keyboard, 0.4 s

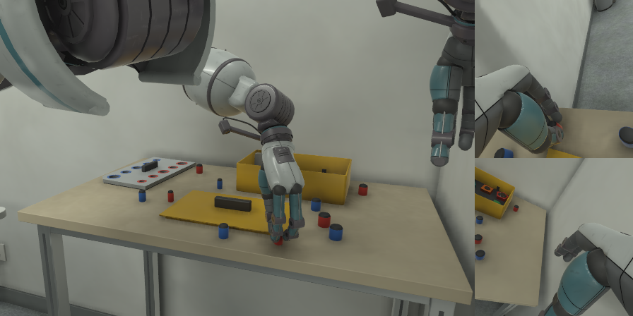R 309 114 544, 0 100 0, 58 0 81, 119, tips 21 -14 152, 30 130 154, 6 130 155. L 82 316 684, 0 100 0, -29 0 96, 8, tips 22 -43 153, 30 -70 155, 6 -71 155. Base. Camera 351, 0 25 97, 100 -2 0

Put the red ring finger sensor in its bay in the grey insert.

L> a21 r29 w26 x8 index 0 0 -1
